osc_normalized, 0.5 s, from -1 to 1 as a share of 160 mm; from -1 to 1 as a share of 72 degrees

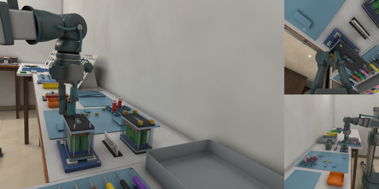R 267 -477 916, 0 0 -100, -74 -67 0, 15. Base. Camera -307 -379 1086, 84 -50 -19, -50 -86 9

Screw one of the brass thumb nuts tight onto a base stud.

[0.000, 0.000, 0.000, 0.000, 0.000, 0.000, 0.38, 0.000, 0.000, 0.000]
